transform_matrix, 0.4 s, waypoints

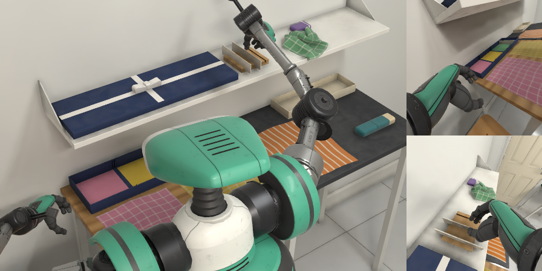R 625 -547 1175, 47 0 -88, 1 -100 0, 16, tips 15 31 125, 24 63 126, 6 62 125, -10 40 66, -22 39 60. L 499 179 905, 0 -47 -88, -82 50 -27, 50, tips 15 -14 124, 24 -79 125, 6 -79 125, -10 -40 66, -22 -39 59. Base. Camera -730 531 2119, 67 -44 -60, -55 -83 0
right matrix: 0.884 0.014 0.468 0.625 0.014 -1.000 0.003 -0.547 0.468 0.004 -0.884 1.175; gripper: 0.016; thumb: 0.015 0.031 0.125; index: 0.024 0.063 0.126; middle: 0.006 0.062 0.125; ring: -0.010 0.040 0.066; little: -0.022 0.039 0.060
left matrix: -0.565 -0.825 0.004 0.499 -0.729 0.497 -0.471 0.179 0.386 -0.269 -0.882 0.905; gripper: 0.050; thumb: 0.015 -0.014 0.124; index: 0.024 -0.079 0.125; middle: 0.006 -0.079 0.125; ring: -0.010 -0.040 0.066; little: -0.022 -0.039 0.059
base: 0.000 0.000 0.000

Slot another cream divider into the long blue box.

right matrix: 0.881 0.013 0.473 0.647 0.010 -1.000 0.009 -0.549 0.473 -0.003 -0.881 1.136; thumb: 0.015 0.030 0.124; index: 0.024 0.062 0.126; little: -0.021 0.039 0.060
left matrix: -0.565 -0.825 0.003 0.499 -0.728 0.497 -0.471 0.179 0.387 -0.268 -0.882 0.905; little: -0.021 -0.039 0.059
